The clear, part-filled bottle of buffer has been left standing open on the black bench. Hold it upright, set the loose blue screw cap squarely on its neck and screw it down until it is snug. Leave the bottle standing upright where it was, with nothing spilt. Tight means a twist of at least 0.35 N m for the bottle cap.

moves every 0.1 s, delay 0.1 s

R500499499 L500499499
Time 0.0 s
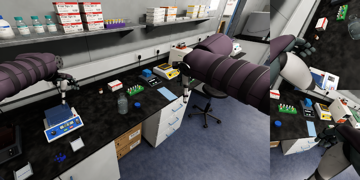C536 R552583362500600500512500599114t515476637i521609641m504609641r487610636l472611618e574537246 L411601380500600500488500401114t515524637i521391641m504391641r487390636l472389618e421539264

hold
Li501500500r500512501l500503502
Li502500500m501500500r501549491l498528508
Li502500500m502500500r502570464l501567494
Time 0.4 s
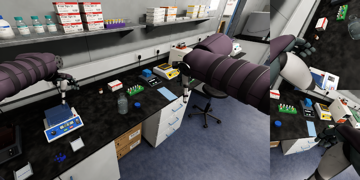C536 R552583362500600500512500599114t515476637i521609641m504609641r487610636l472611618e574537246 L411601380500600500488500401114t515524637i522391641m504391641r488399637l472392620e421539264

Lr503557438l505574459
Li501500500r502526453l506542441
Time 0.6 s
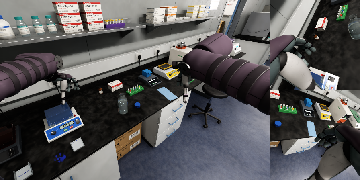C536 R552583362500600500512500599114t515476637i521609641m504609641r487610636l472611618e574537246 L411601380500600500488500401114t515525637i523391641m505391641r489455611l472444620e421539264

Ll504510458
Lr501501492l502499484
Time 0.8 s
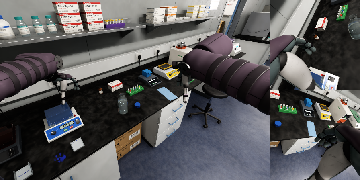C536 R552583362500600500512500599114t515476637i521609641m504609641r487610636l472611618e574537246 L411601380500600500488500401114t515525637i524391641m506391641r491468577l476470573e421539264

Lt500499500i500501500m500501500r500499494l501499494
R499502500500500501500 L504500501t500489502i500512500m500512500
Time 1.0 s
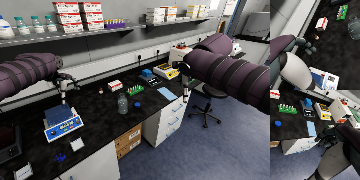C536 R552583362500600500512500599114t515476637i521609641m504609641r487610636l472611618e574537246 L411601380500600500488500401114t515525637i524391641m506391641r491469573l478470566e421539264

R496505502501499503500 L509501504500499500500t500486502
R489513507501498506500 L519504511t500485502i500511500m500512500l500500499
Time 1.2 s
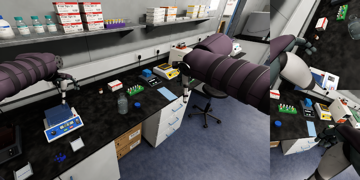C536 R551583362500600500512500599114t515476637i521609641m504609641r487610636l472611618e574537246 L411601380500600500488500401113t515522638i524395641m506395641r491468571l478469564e421539264

R482521512502497509500 L530507519500498500500i500510500m500510500
R474530517503497513500 L541511527500497500500i500505500m500505500
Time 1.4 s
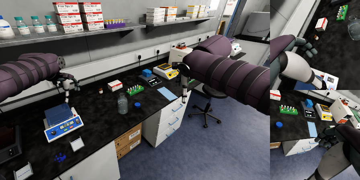C536 R549585364496600501511500599114t515476637i521609641m504609641r487610636l472611618e574537247 L414602382500600500489500401090t515510640i524405641m506405641r491468571l478469563e421539266

R468538521503497516500 L550513533500495500500i500504500m500504500
R465542523504497519500 L556515537501495500500t500506498i500501500m500501500
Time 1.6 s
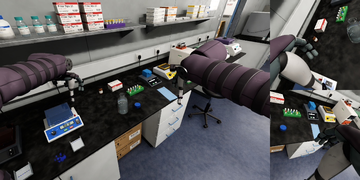C536 R544590367489599502509499600114t515476637i521609641m504609641r487610636l472611618e573537250 L421604387500600499491499400082t515506641i524409641m506409641r491468571l478469563e422540271

R463544523504498521500 L559515539501495500500t500498501i500505500m500505500r500500498l500500499
R465543522505500523500 L559515539501495500500t500500499i500500499m501500500r500500499l500499500
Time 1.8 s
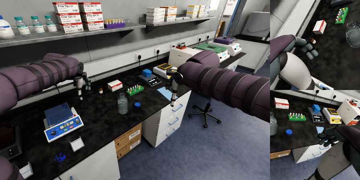C536 R538598371479598503507498600114t515476637i521609641m504609641r487610636l472611618e573538254 L430606393500600499494499400084t515510640i524410641m506410641r491468571l478469563e424541277

R467542520505501524500 L559515539501495500500t500493501i500502500m500503500r500500499l500500499
R471540519505503524500 L559515539501495500500t500487501i500506500m500506499r500500496l500500497
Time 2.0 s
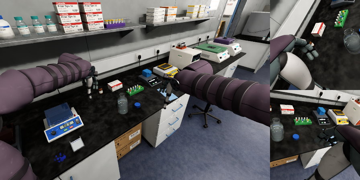C536 R531605375466594506507496600114t515476637i521609641m504609641r487610636l472611618e572538258 L440609400500600499497499400080t515507640i524412640m506412641r491468569l478468562e427542284

R475538518505505524500 L559515539501495500500t500499500i500499501m500499500r500500501l500500501
R480536516505506523500 L559515539501495500500i500497500l500500502
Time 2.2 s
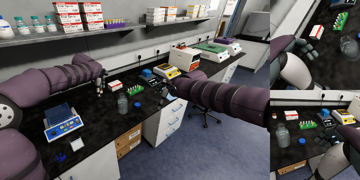C535 R527608383454588509509495599114t515476637i521609641m504609641r487610636l472611618e572536267 L451609411500600499500499400068t515499641i524416641m506416640r491468567l478468560e432542296

R485534514505508523500 L558515538501495500500l500500502
R490533512505510522500 L558516538501495501500
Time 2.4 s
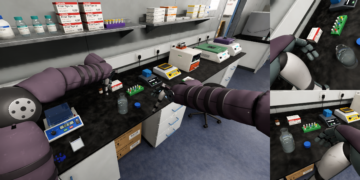C535 R523613386446583512512494599114t515476637i521609641m504609641r487610636l472611618e573537269 L458611416500600499502499400076t515503640i524412641m506412640r491468570l478468562e435543300

R495531511504511521500 L558515538501495501500
R499529510504513520500 L558516539501495500500
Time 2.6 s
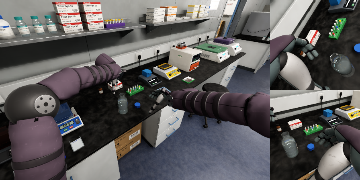C535 R521619389434573518520493598114t515476637i521609641m504609641r487610636l472611618e574540275 L470614424500600500505500400079t515505640i524411641m506411641r491468570l478468563e444549311

R504528508504514519500 L558516539501495500500
R508527506505515518500 L555520536500495500500
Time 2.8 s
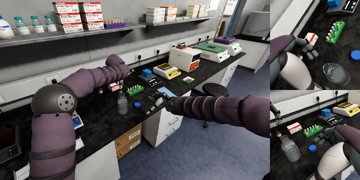C535 R520623391429567523525494597114t515476637i521609641m504609641r487610636l472611618e575541277 L477616429500600500508500400079t515505640i524411641m506411641r491468570l478468563e448551314

R512526504505516517500 L550526533501495500500
R517526502505517516500 L540536527501495500500
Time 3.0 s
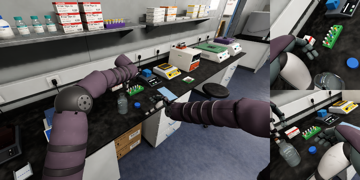C535 R521627392425559531534494594114t515476637i521609641m504609641r487610636l472611618e577543280 L487619435500600499510499401079t515505640i524411641m506411641r491468570l478468563e456558321

R519526501504518516500 L531547520501496500500
R521525499504517514500 L523557515501496500500
